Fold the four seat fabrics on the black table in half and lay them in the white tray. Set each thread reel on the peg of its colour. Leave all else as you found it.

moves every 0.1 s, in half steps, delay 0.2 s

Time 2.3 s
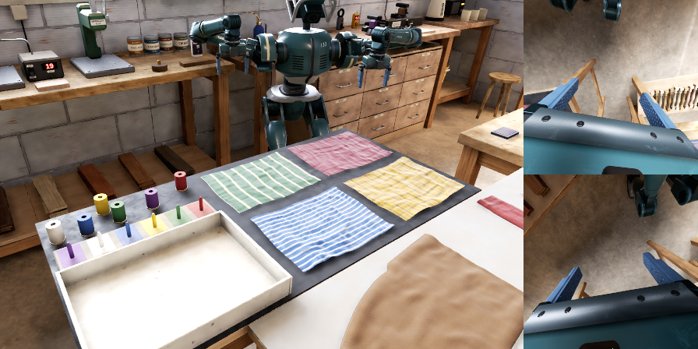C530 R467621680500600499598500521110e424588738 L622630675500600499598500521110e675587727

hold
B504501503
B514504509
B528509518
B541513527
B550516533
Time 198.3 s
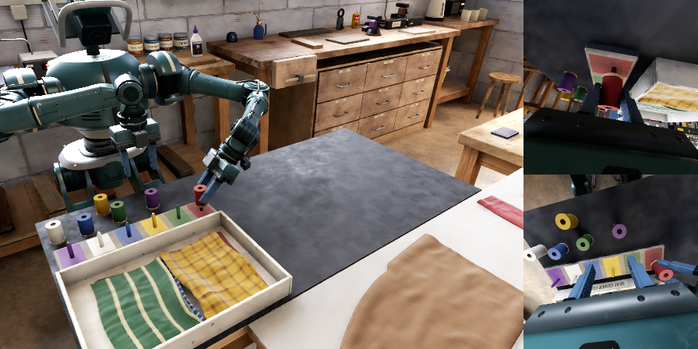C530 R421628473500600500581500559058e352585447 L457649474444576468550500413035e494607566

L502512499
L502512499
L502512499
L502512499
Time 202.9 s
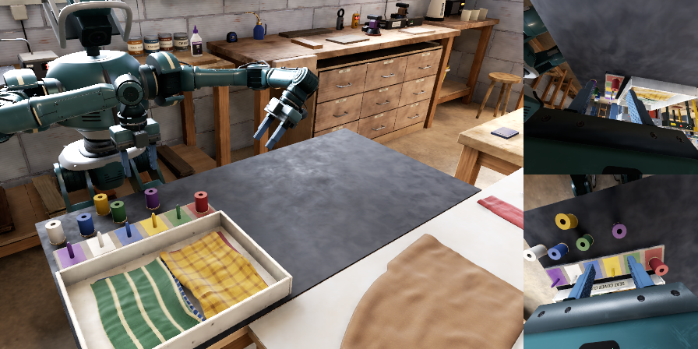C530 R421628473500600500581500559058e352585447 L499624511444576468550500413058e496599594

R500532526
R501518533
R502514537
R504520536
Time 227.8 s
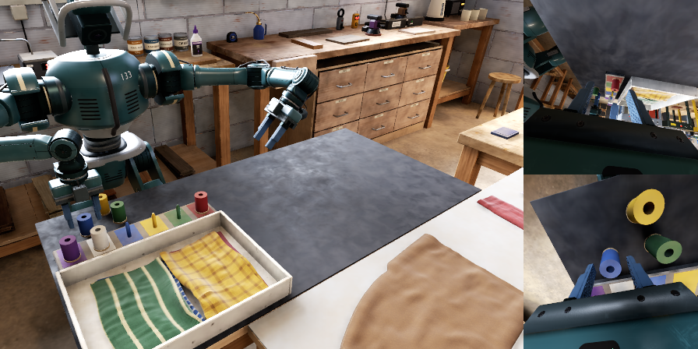C530 R386657454500600500581500559056e313601442 L499624511444576468550500413058e496598594

R500508500
hold
hold
R500500500500500500493
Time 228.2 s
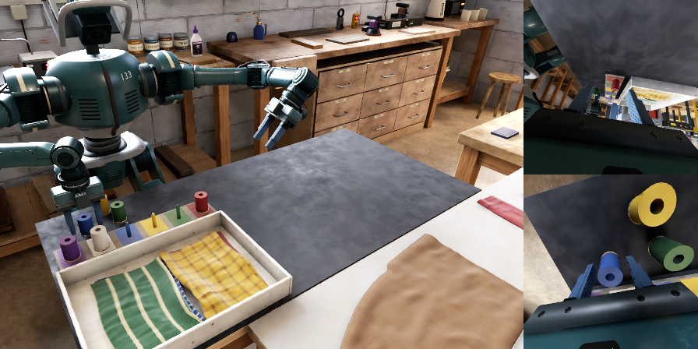C530 R386661454500600500581500559056e313603442 L499624511444576468550500413058e496598594

hold
R500500500500500500493
R500500500500500500493
R500500500500500500493
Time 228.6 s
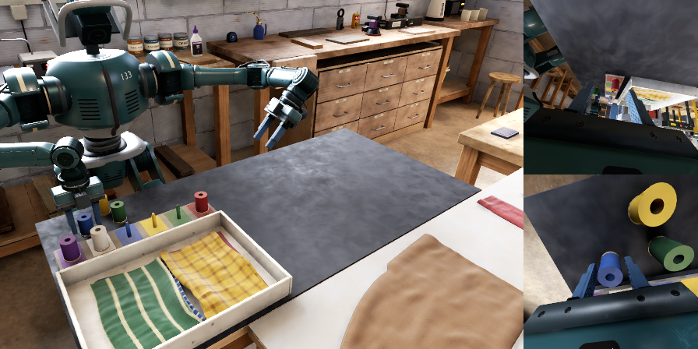C530 R386661454500600500581500559045e312603442 L499624511444576468550500413058e496598594

R500500500500500500493
R500500500500500500493
hold
hold
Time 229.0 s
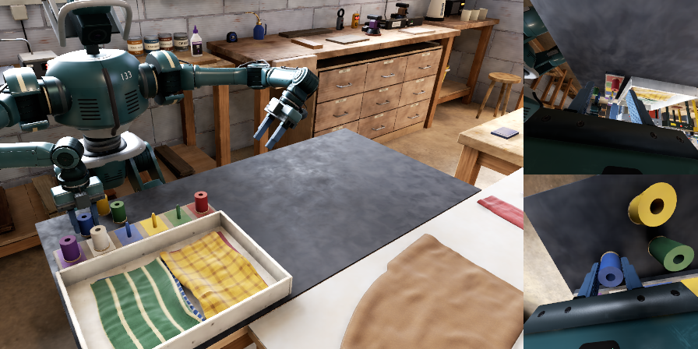C530 R386661454500600500581500559036e312603442 L499624511444576468550500413058e496598594

R500500500500500500493
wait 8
R500492500
R500482500
R500468500502500499500
R500456500
R499446498
R502442499
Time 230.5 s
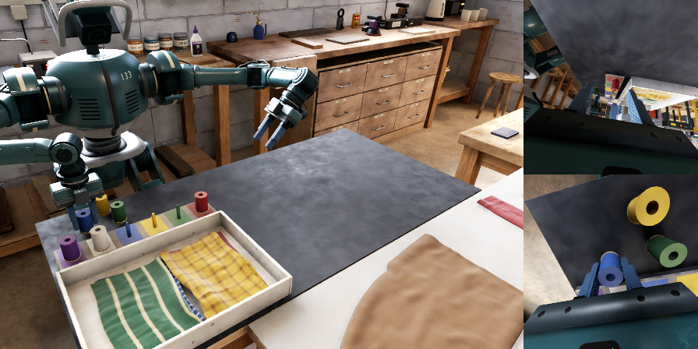C530 R386657454500600500581500559036e312601442 L499624511444576468550500413058e496598594

R510438497
R519440495
R534458490
R548480486e549480496
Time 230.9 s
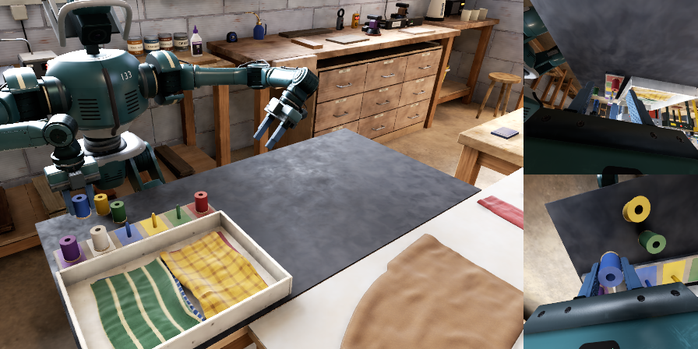C530 R387644453501600500581499559036e313597442 L499624511444576468550500413058e496598594

R558494483e557484497
R564498480e561494498
R566500479e565500500
R566502479
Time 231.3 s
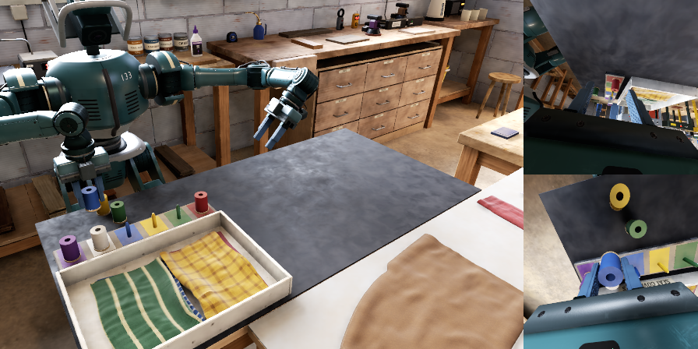C530 R397638450500600501581500559036e323593441 L499624511444576468550500413058e496598594

R560504481
R551508483
R539512488
R525514492
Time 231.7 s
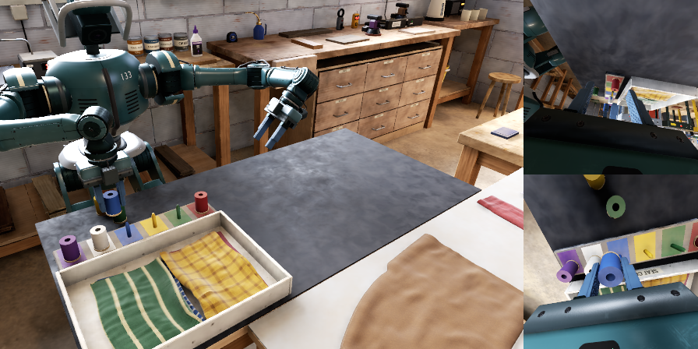C530 R411639446500600501581500559036e337593442 L499624511444576468550500413058e496598594

R512516495
R503514497
R500508500
hold
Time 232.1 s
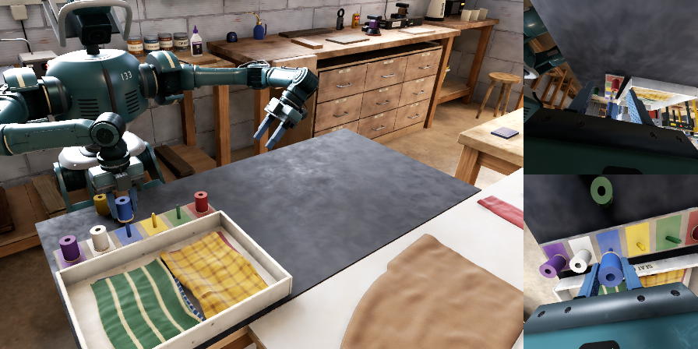C530 R417642444500600500581499559036e342594443 L499624511444576468550500413058e496598594

hold
R498502501
R498504501
R498508501
R501512502
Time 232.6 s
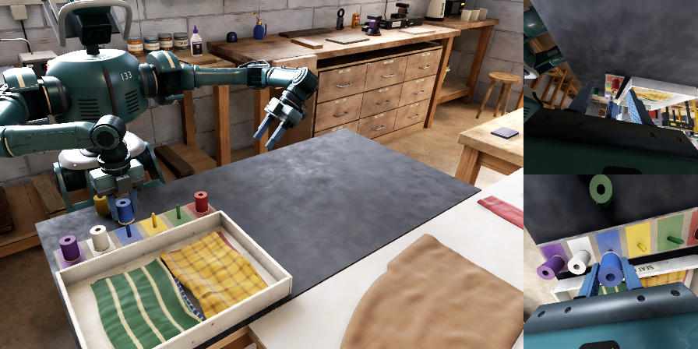C530 R417643444500600500581499559036e342594443 L499624511444576468550500413058e496598594

R501512502
R500512500
R500510500
R500510500
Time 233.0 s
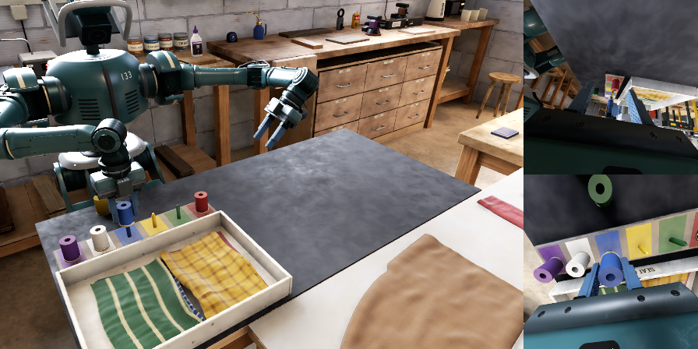C530 R417645444500600500581500559036e342596443 L499624511444576468550500413058e496598594

R500510500
R500512500
R500512500
R500510500
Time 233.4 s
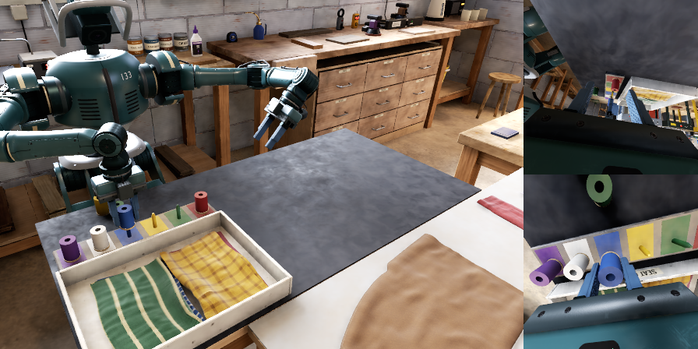C530 R417647444500600500581499559036e342597443 L499624511444576468550500413058e496598594

R500510500
R500512500
R500512500
R498512501
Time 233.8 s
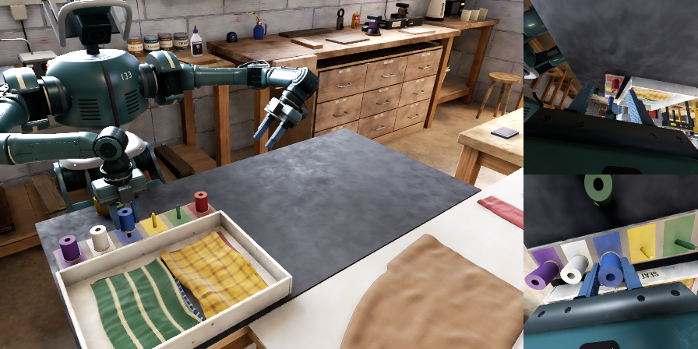C530 R417650444500600500581499559036e342598443 L499624511444576468550500413058e496598594

R498510501
R499510498
R499510498
R500512500
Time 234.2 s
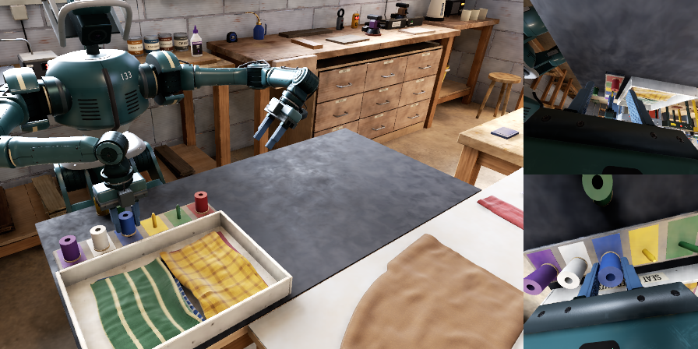C530 R417653444500600500581500559036e342599443 L499624511444576468550500413058e496598594

R501512502
R500512500
R500510500
R500508500
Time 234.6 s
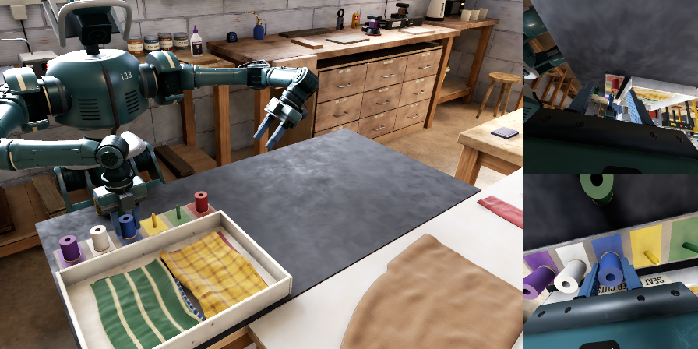C530 R417655444500600500581500559036e342600443 L499624511444576468550500413058e496598594

R500500500
hold
hold
hold
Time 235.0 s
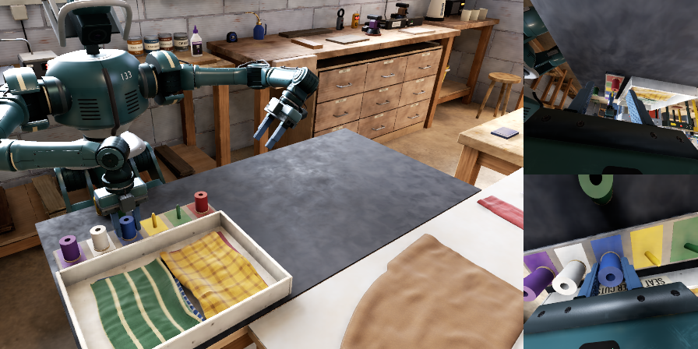C530 R417656444500600500581500559036e342601443 L499624511444576468550500413058e496598594

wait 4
R500500500500502500512
hold
hold
hold
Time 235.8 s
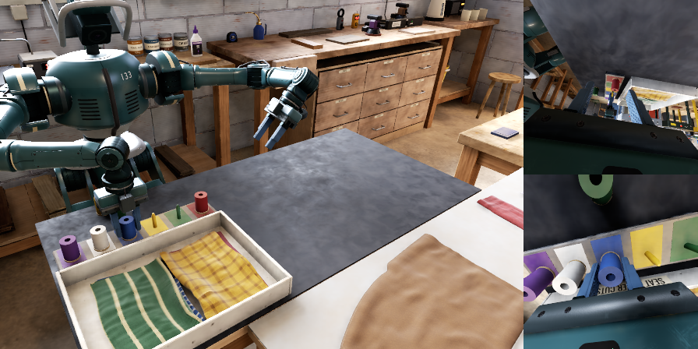C530 R417656444500600500581500558042e342601443 L499624511444576468550500413058e496598594

hold
R500492500
R500478500
R500464500
R500454500500500500508
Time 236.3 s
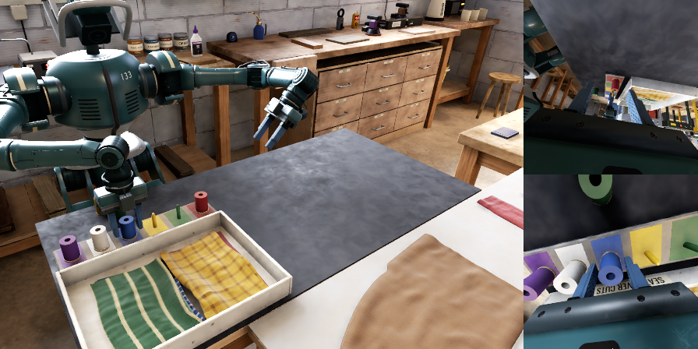C530 R417654444500600500581500558048e342600443 L499624511444576468550500413058e496598594

R502446499
R502442499
R500456500
hold
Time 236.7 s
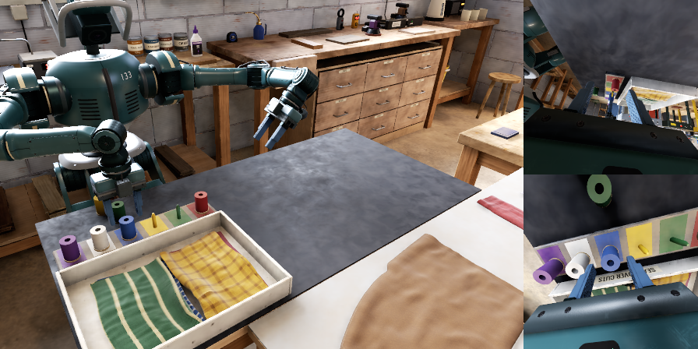C530 R417644444501600500581499558056e342596443 L499624511444576468550500413058e496598594

R500498500
hold
hold
R497502505498498501500
R491506510
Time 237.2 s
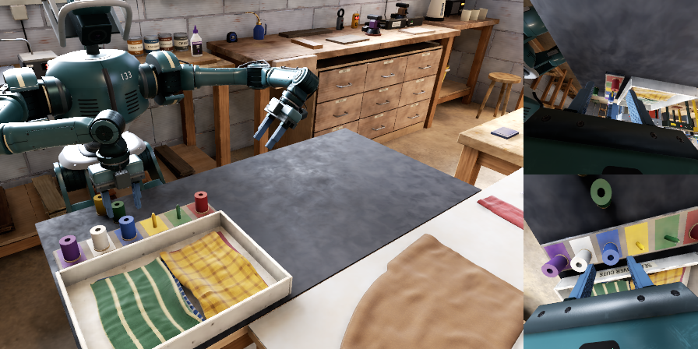C530 R417640444500600500581499558056e342593443 L499624511444576468550500413058e496598594

R481506521
R470506533
R459504545
R453504552
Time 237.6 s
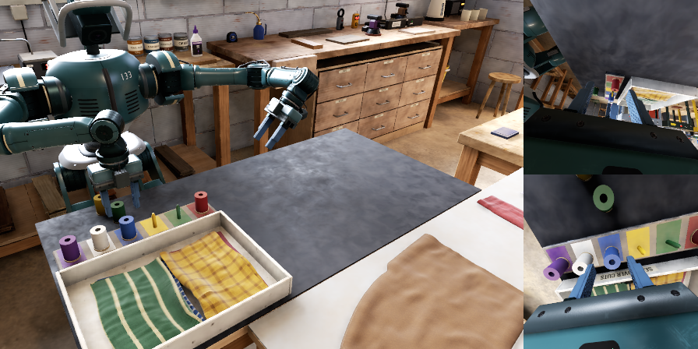C530 R414641447500600500581500559056e340594442 L499624511444576468550500413058e496598594

R449502558
R446500560501500502500
R446500560
R449502558
